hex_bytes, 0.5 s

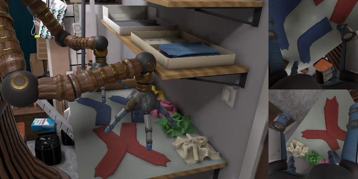R 46 562 860, 0 100 0, -22 0 98, 195, tips 0 -110 179, 139 0 164, 0 109 179, -139 0 164. L -170 602 1305, 0 100 0, 22 0 -98, 195, tips 0 110 179, 146 0 157, 0 -110 179, -145 0 159. Camera 1552, 1 41 91, 100 -3 0

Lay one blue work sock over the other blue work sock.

86E8478127FC80580F0AD80086D8008168007EF8007938007EA8007EF8097B781880A7F78D30AD80078A801800800800800874800800800800
